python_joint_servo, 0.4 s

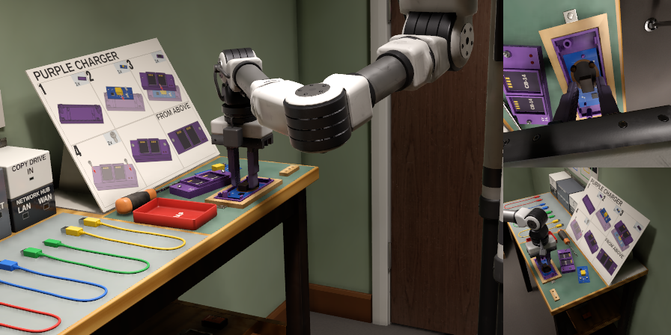R joints -65 79 93 131 100 95 43, 602 -9 28, 0 0 -100, -95 31 0, 28. Torso joints 615. Camera 292 1515 518, 18 -94 -29, -98 -18 -5
arm.servo_j([-1.129, 1.386, 1.619, 2.278, 1.739, 1.652, 0.744])
arm.gripper.move(0.028)
torso.move(0.615)

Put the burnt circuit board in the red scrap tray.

arm.servo_j([-1.132, 1.381, 1.632, 2.277, 1.751, 1.645, 0.745])
arm.gripper.move(0.023)
